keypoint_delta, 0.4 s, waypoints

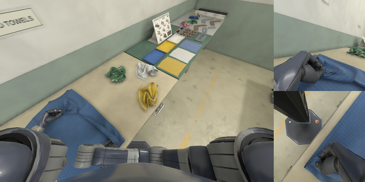R -128 652 57, 50 64 58, -41 77 -49, 0, tips 16 42 123, 16 57 125, 4 54 124, -12 50 122, -27 52 109. L -563 648 267, 52 57 63, 46 43 -78, 0, tips 13 -44 122, 22 -51 125, 3 -54 126, -13 -47 122, -27 -49 109. Base. Head 0 54. Camera 1482, 0 81 58, 100 0 0

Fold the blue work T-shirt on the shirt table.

R500500500503497502499504498t500493500i504504500m500511501r500513500l499513501 L500500500504504492495496507t503513500i499486501m501486499r499479501l498481502 B500500500 E501500
